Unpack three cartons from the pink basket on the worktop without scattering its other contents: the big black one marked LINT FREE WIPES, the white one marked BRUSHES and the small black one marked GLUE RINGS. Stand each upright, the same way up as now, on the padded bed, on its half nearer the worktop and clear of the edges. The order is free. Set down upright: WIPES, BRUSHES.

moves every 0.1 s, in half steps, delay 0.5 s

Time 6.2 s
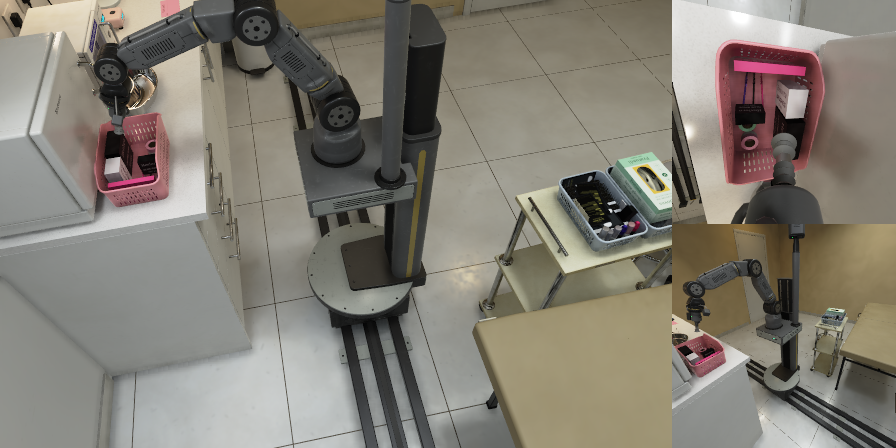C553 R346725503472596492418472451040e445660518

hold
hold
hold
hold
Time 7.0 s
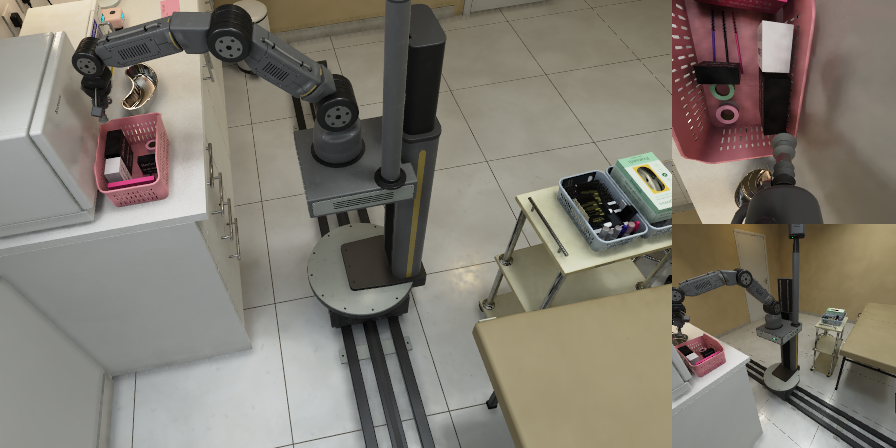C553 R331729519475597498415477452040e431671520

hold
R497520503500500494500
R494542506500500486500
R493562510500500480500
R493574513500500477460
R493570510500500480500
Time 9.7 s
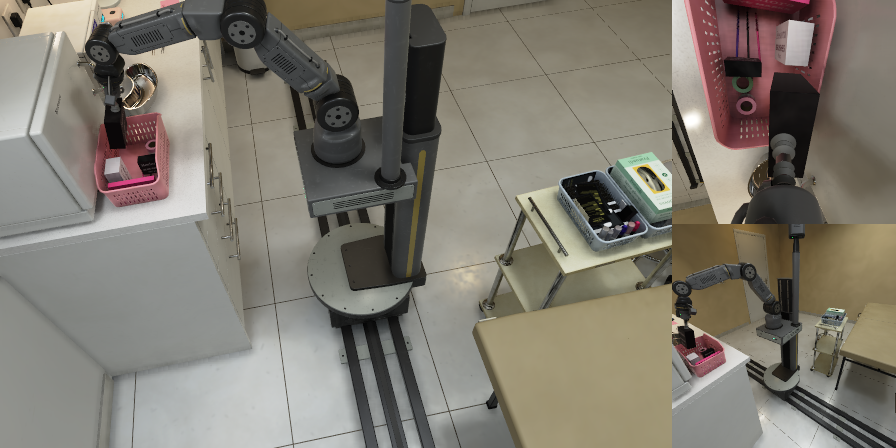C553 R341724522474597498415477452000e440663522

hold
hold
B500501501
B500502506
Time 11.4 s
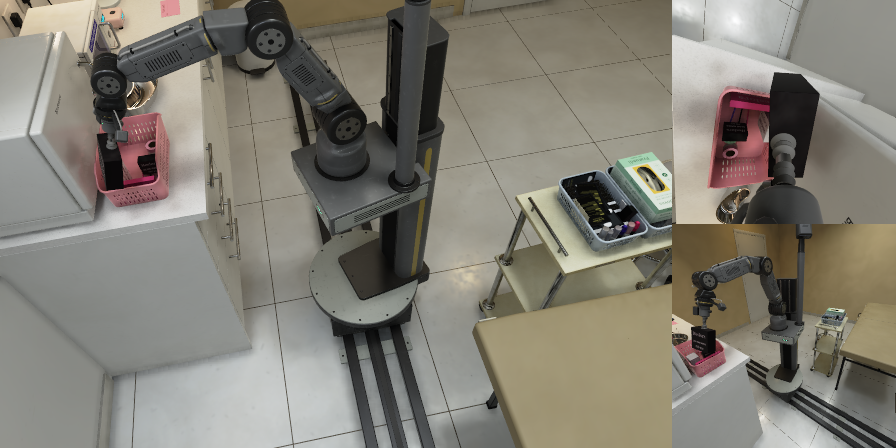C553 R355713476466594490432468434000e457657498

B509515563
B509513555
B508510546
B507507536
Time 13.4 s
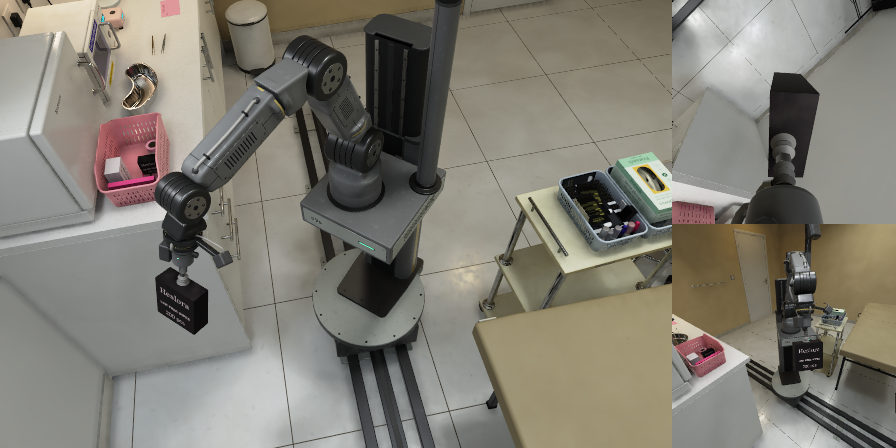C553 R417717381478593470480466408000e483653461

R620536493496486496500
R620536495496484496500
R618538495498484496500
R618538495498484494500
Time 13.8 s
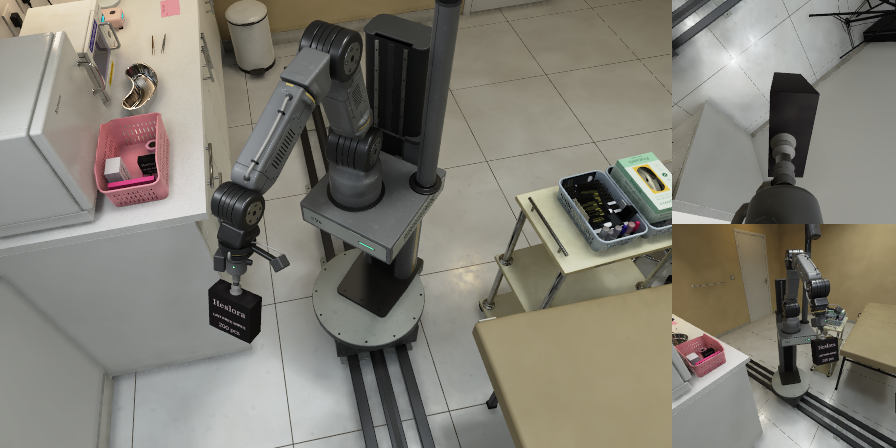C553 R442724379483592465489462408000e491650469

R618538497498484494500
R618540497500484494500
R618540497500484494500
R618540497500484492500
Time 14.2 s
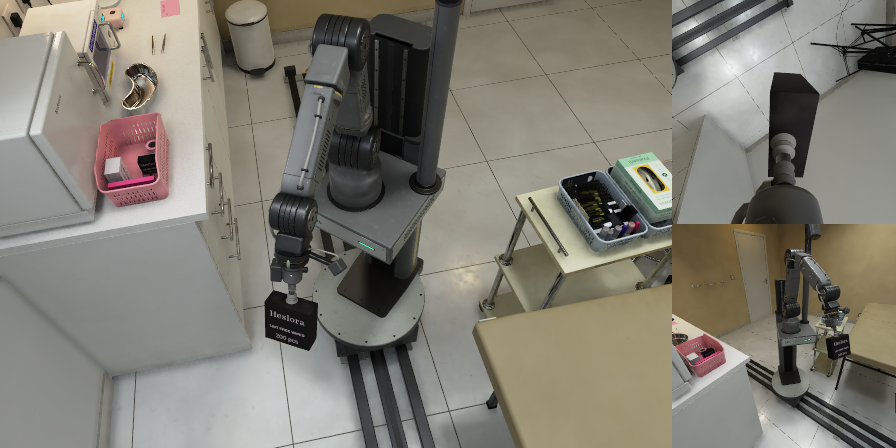C553 R469732378490591460498460408000e496649473

R618538497500484492500
R620538497500484494500
R620536497498484494500
R620536495498484494500
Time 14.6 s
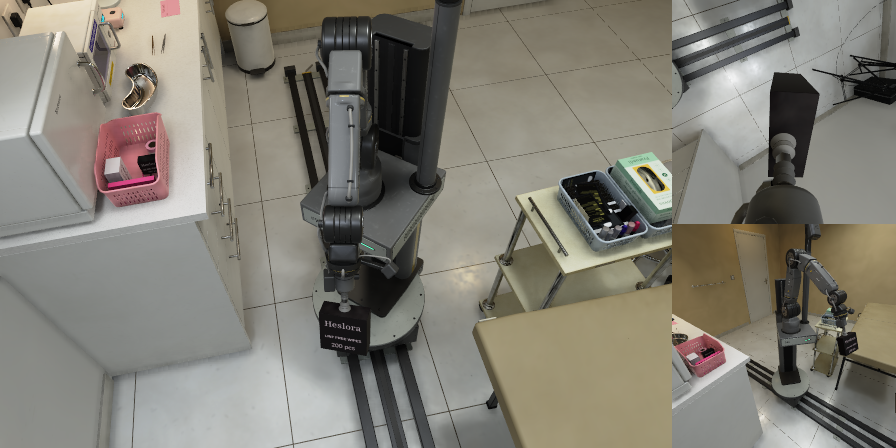C553 R495741377498591459508459409000e499649471

R620534493500486494500
R620534495500486494500
R620534495500486494500
R618536493500486494500
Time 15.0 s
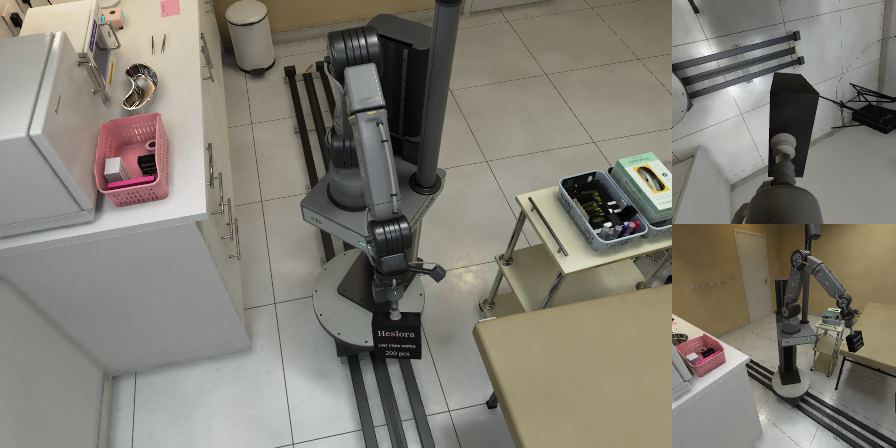C553 R522750376507591460517459410000e502651463

R618538493502486496500
R618536495504488500500
R618538495506490502500
R618540493508490504500
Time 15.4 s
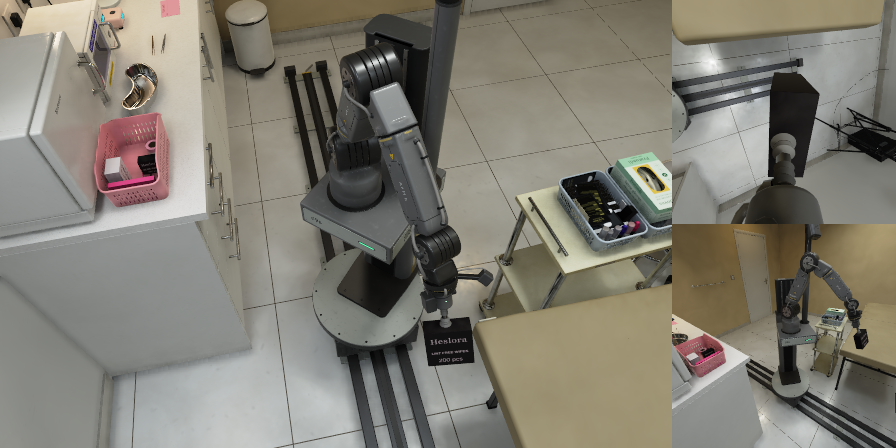C553 R545757375515591461524458412000e510655453

R616542493510490506500
R616542495510490510500
R610548493514492512500
R598554489516494514500
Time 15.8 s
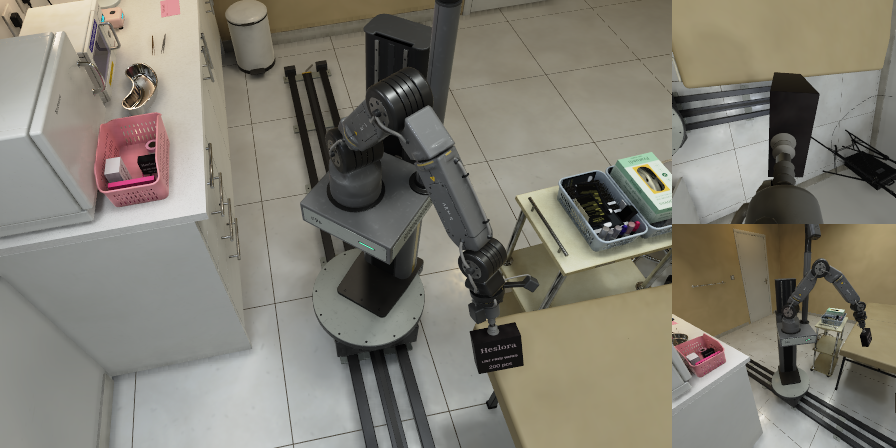C553 R575766374521591465533459415000e524664443

R572562483518496516500
R546568480520498518500
R522562484516500514500
R508552490510500508500
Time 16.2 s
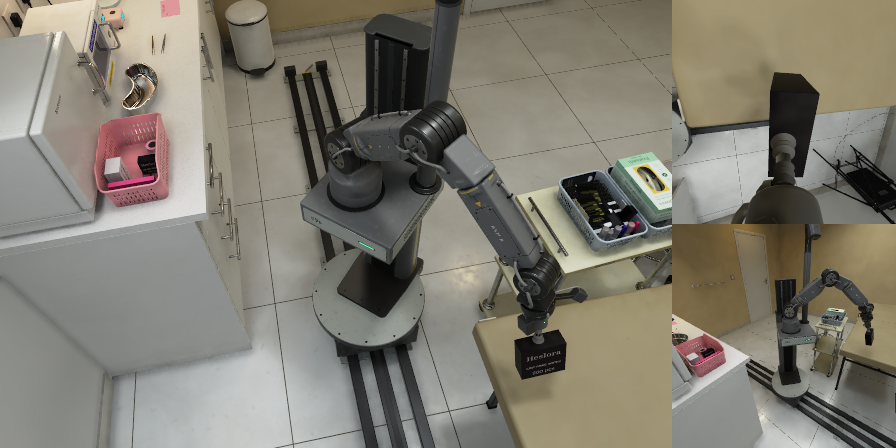C553 R601775372518595473541468415000e540679435

R502536494504500504500
R500526496
R500512500
hold
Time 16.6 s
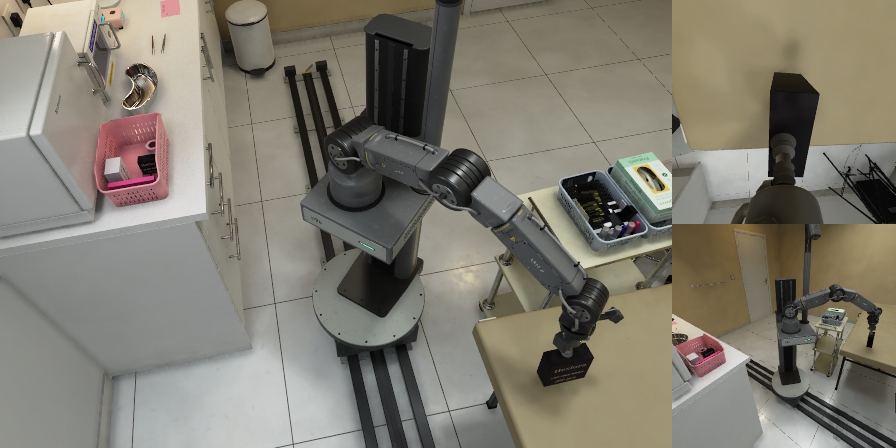C553 R617790369506599488547487413000e554706428

hold
R500502500 E498500
E484499
E457498
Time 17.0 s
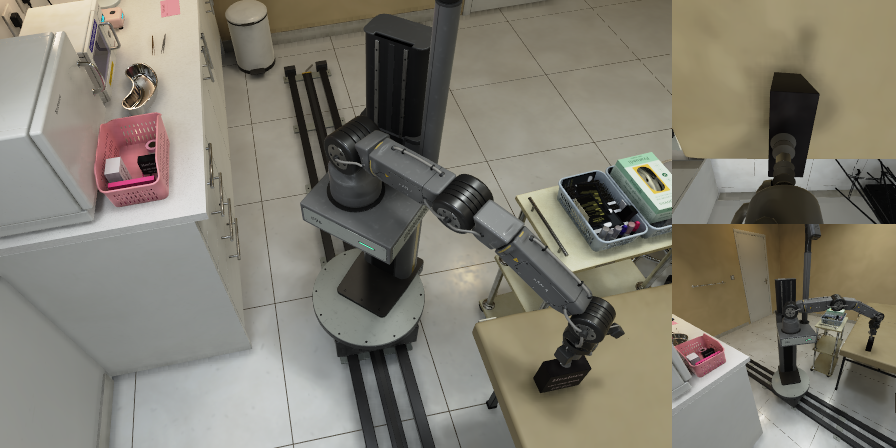C553 R619798368501600493547493412000e557719426

E424497
E393495
E371494
E359494
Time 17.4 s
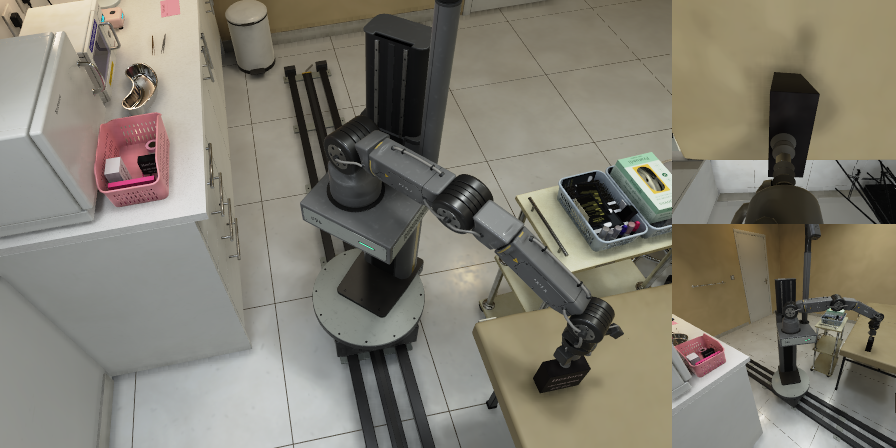C553 R618799368502600493547493412000e557719426

E361494
E376495
E402496
E437497
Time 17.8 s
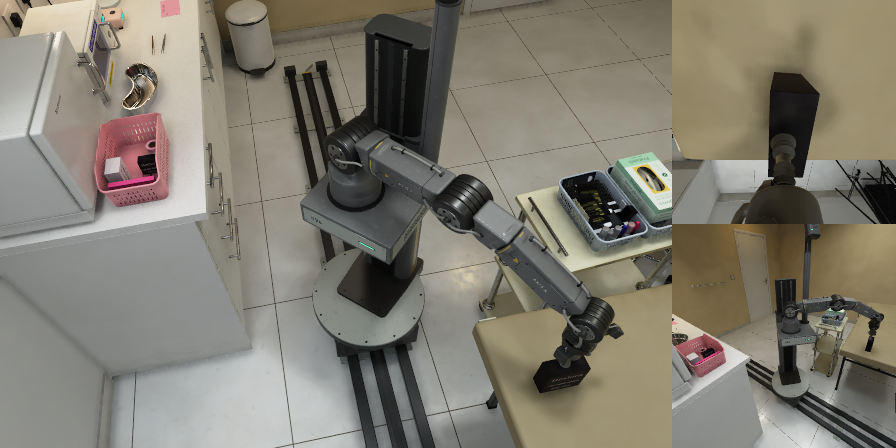C553 R618799368502600493547493412000e557719426

hold
hold
hold
hold
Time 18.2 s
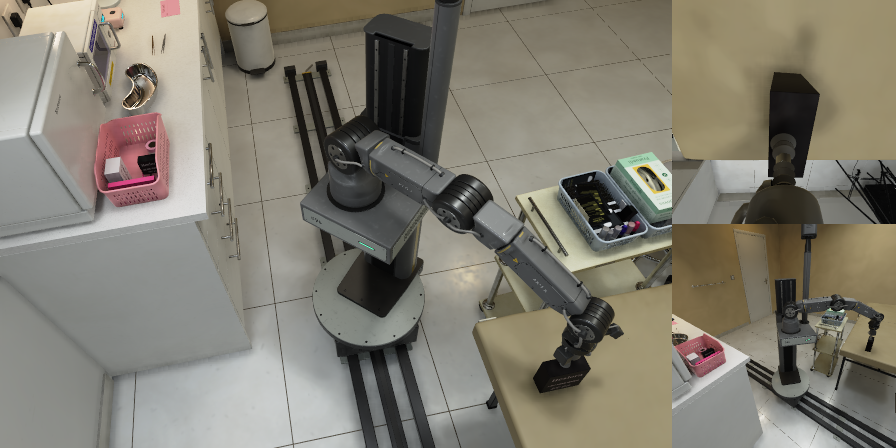C553 R618799368502600493547493412000e557719426

hold
hold
R500502500500500500530
hold
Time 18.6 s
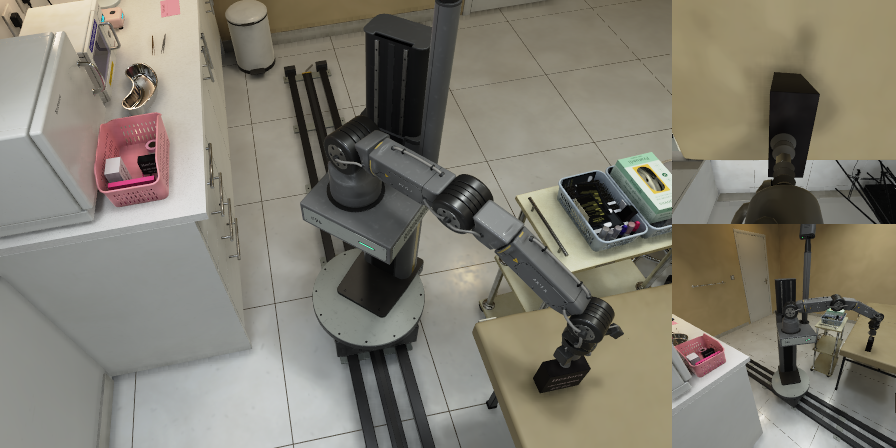C553 R618799368502600493547493412000e557719426

hold
hold
hold
hold
hold
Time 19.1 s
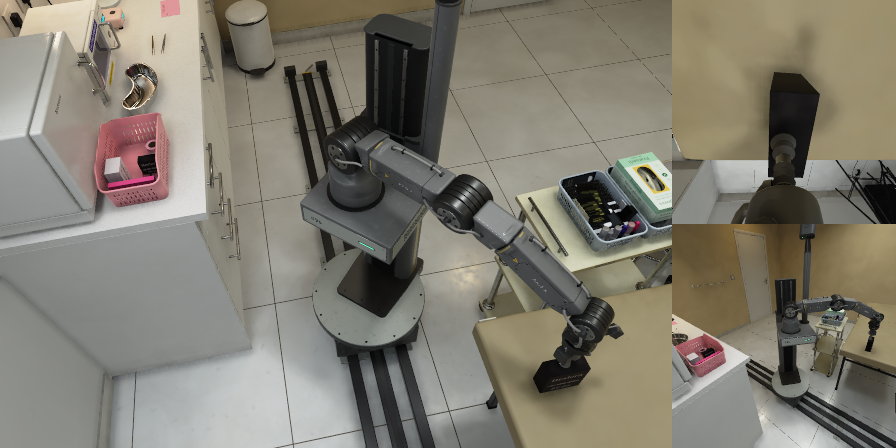C553 R618799368502600493547493412000e557719426

R500486500498500499500
R500466500497500496500
R484448501496502491500
R461436506492504485500e450384501
R425444513488506485500e432366509
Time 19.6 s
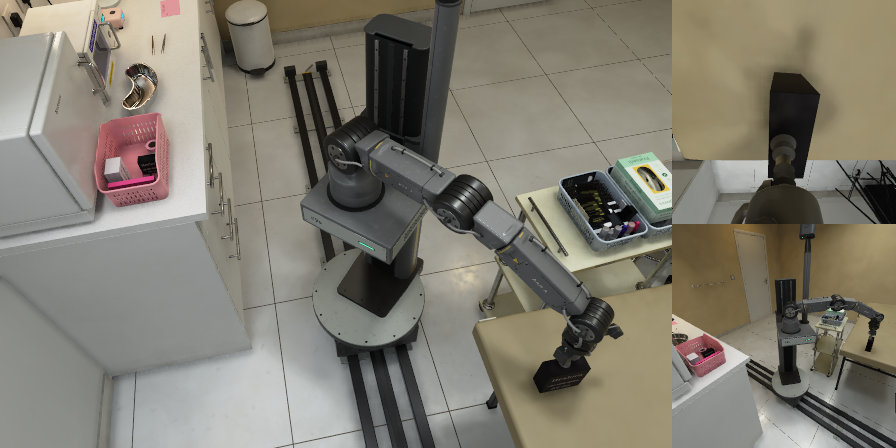C553 R618799368502600493547493412040e557719426

R393464518485508490500
R376476521486512493500
R371480522488514493500
R371482522489514494500
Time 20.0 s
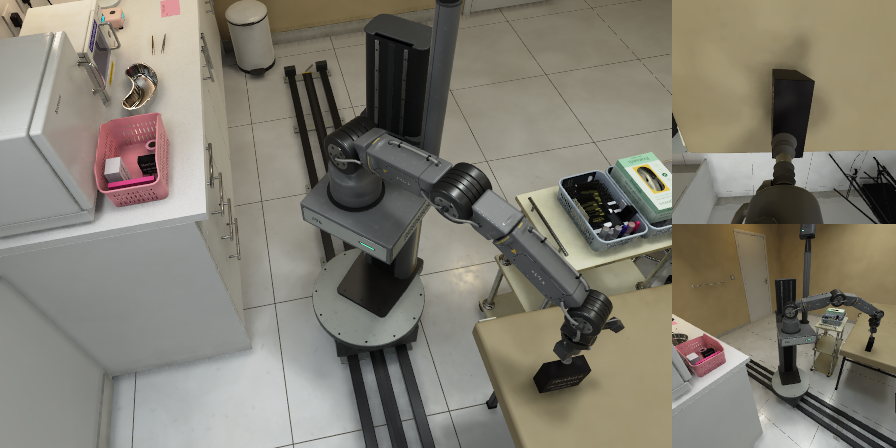C553 R616791368506599490546488412040e554710426

R371482522488514496500
R372482523490514497500
R373480521492514498500
R373478519492514498500
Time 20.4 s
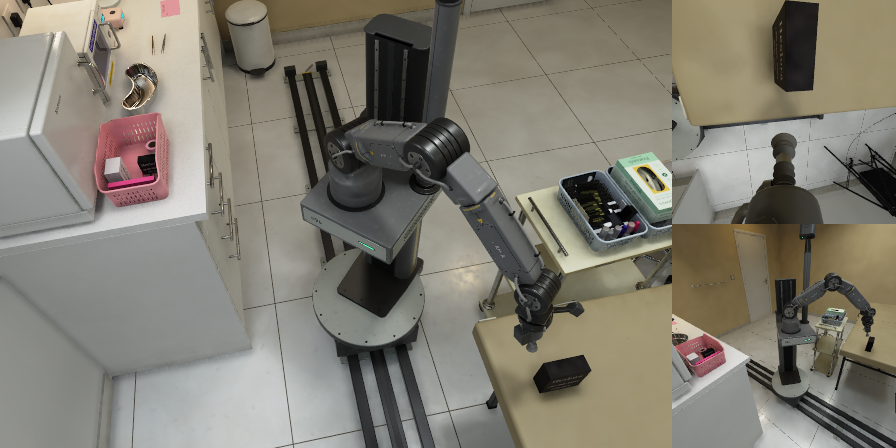C553 R593782372514596478538474411040e539683431

R374476520494516499500
R374476520496518500500
R374476520497518501500
R374472520499518502500
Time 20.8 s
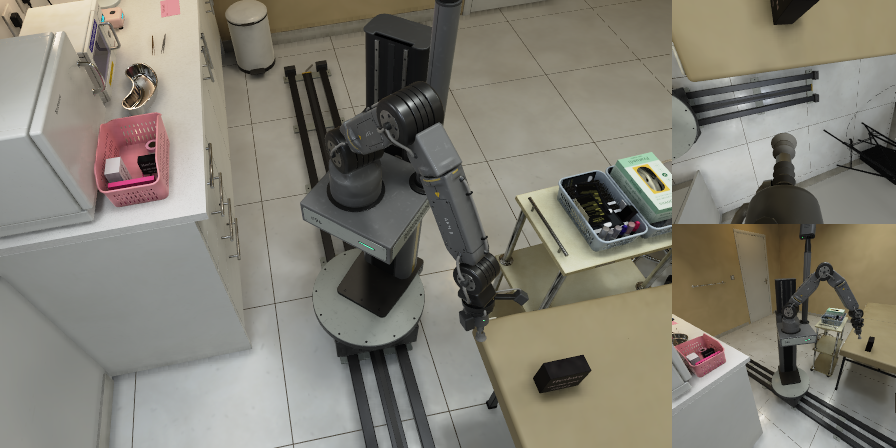C553 R568778376515594469528466410040e527667440

R377470519500520504500
R377470519502522505500
R376470521502522505500
R375470522502522505500
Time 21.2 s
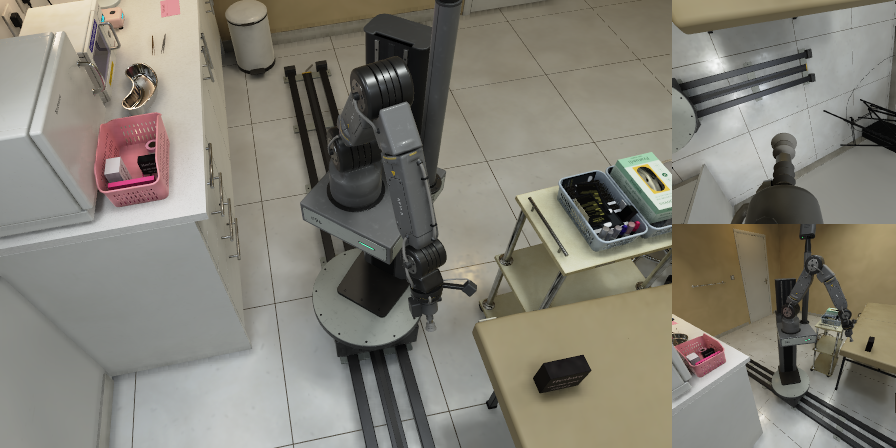C553 R536772381512592462515460410040e514658448

R377468523502522505500
R376468525502522505500
R377468528502522505500
R378468530501524507500
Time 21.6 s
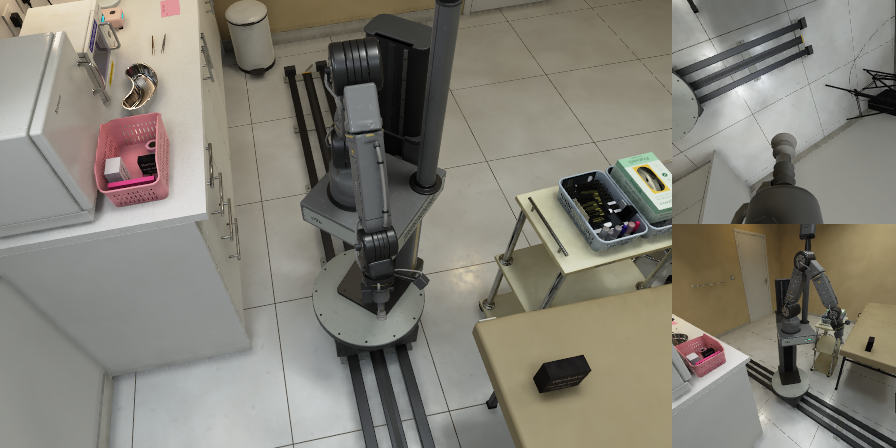C553 R508766385503592460502460408040e501653458

R377466532501524507500
R379466536502524505500
R380466539502524505500
R384468545503524506500
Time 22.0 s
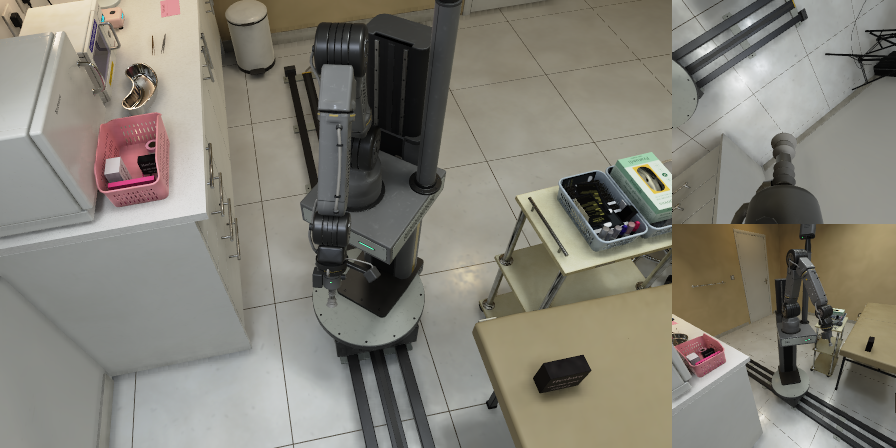C553 R481759391493592461488461409040e496650468

R386468553503524506500
R390468562503524504500
R396468569503524504500
R400468574504522505500
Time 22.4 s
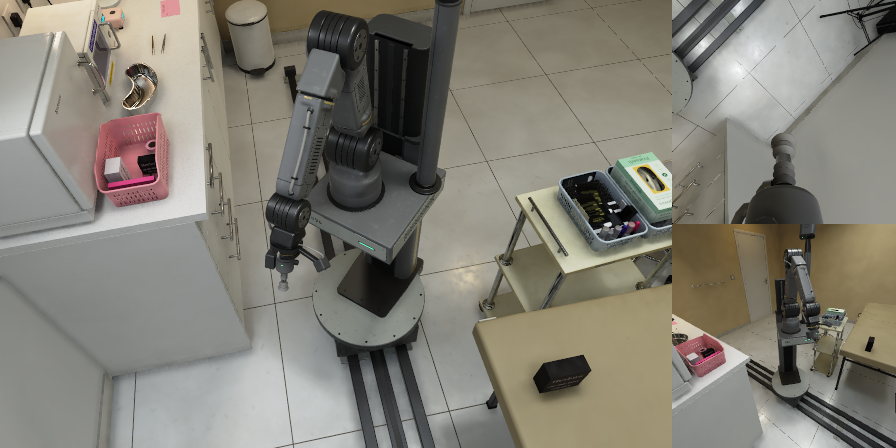C553 R454751399483592464473461412040e494649474

R403470580504522505500
R409472588504522505500
R413472592504522505500
R414472595504522505500
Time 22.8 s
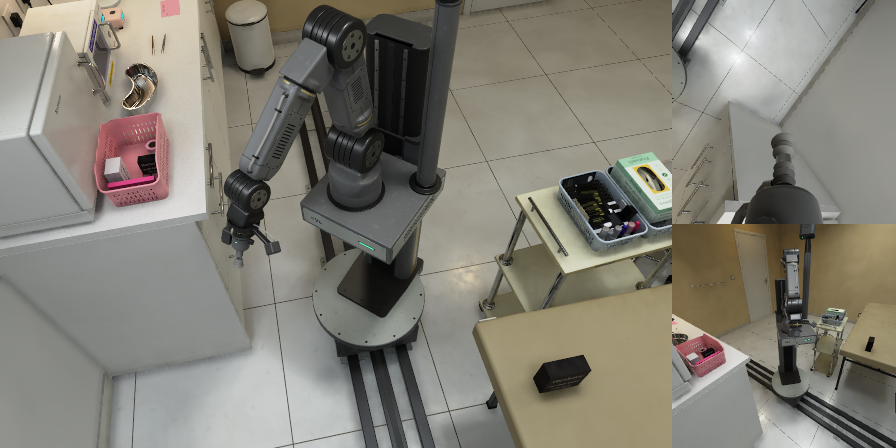C553 R429744411474592470459462417040e492649477

R416476596503522504500
R417480597504520502500
R416480596505520503500
R414484595504520502500
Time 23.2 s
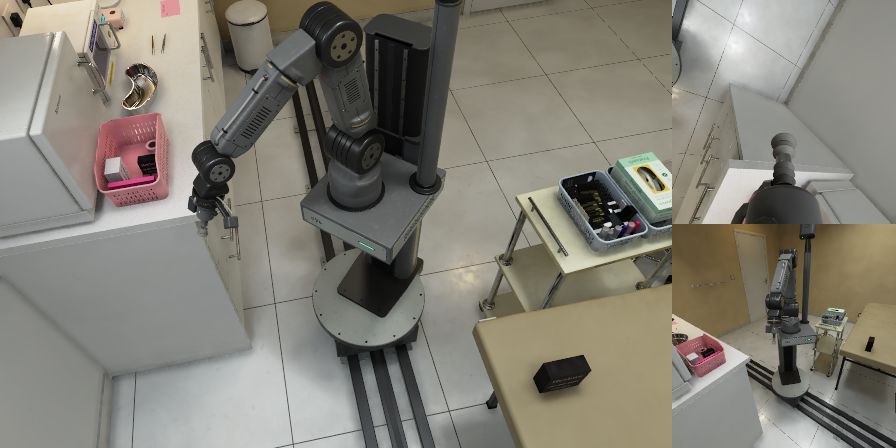C553 R408737430467592478447462424040e490649479

R413488597503518499500e444514495
R413494597503516499500
R413498597504516497500
R412500594505516496500
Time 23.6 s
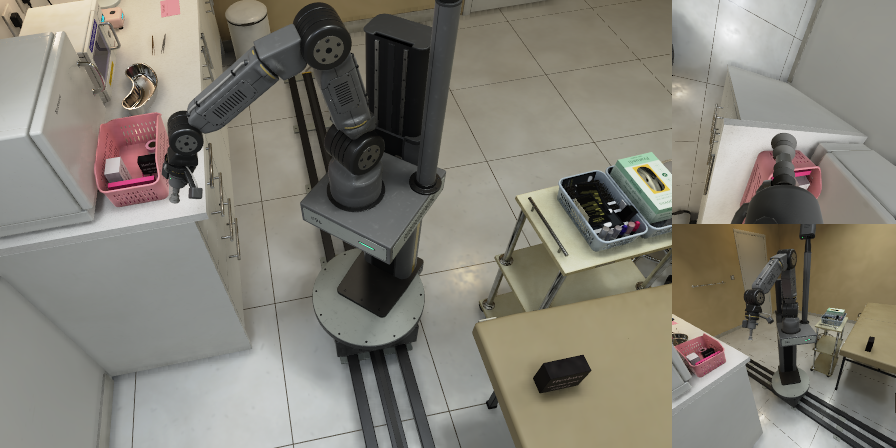C553 R390732451462592486436463433040e486649479

R412504594505514496500
R411510591505514496500
R411514587503512495500
R416526569502510492500
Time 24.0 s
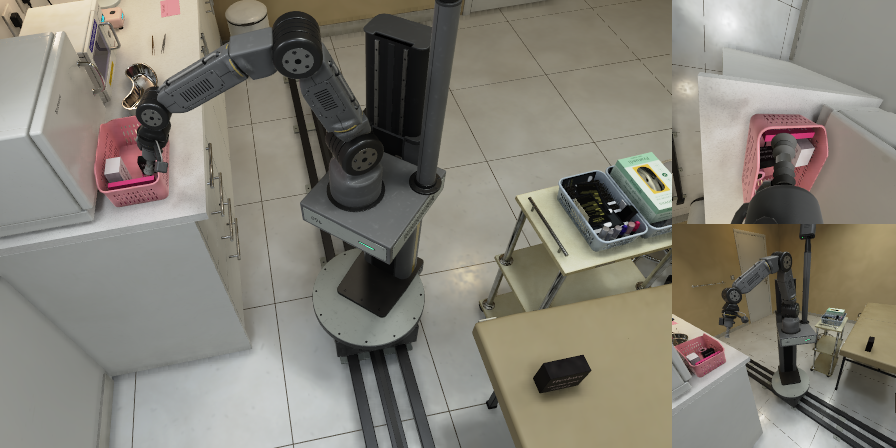C553 R370730473462592493427465441040e473653478

R427536548501506489500
R446536526501504489500
R462530512501502494500
R480518503499500497500
